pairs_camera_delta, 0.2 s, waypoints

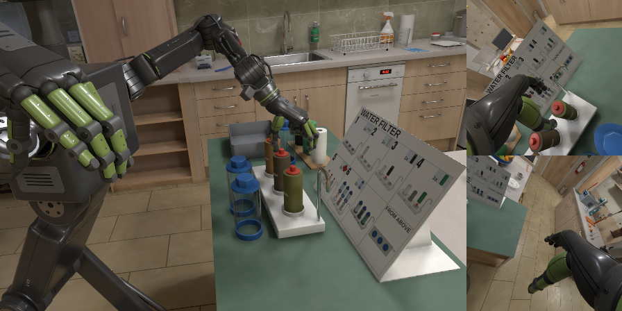R -166 4 342, 8 90 42, 98 1 -21, 96, tips 15 -12 123, 21 106 124, 4 106 125, -13 107 122, -28 104 102. L 153 -18 880, 9 91 41, -95 -5 31, 69, tips 15 -5 124, 24 -89 125, 6 -89 125, -10 -40 66, -22 -40 59. Base. Camera 595, -9 -90 -42

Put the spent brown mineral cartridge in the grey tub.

R: position x=+0 y=+0 z=+0 rotation rx=-0.1 ry=+0.0 rz=+0.0 | L: position x=+2 y=+28 z=+12 grip=-1 thumb thumb_x=+0 thumb_y=+0 thumb_z=+0 index index_x=+0 index_y=+1 index_z=+0 middle middle_x=+0 middle_y=+0 middle_z=-1 ring ring_x=+0 ring_y=+0 ring_z=+0 little little_x=+0 little_y=+0 little_z=+0 | base forward=+0 left=+0 turn_left=+0.0
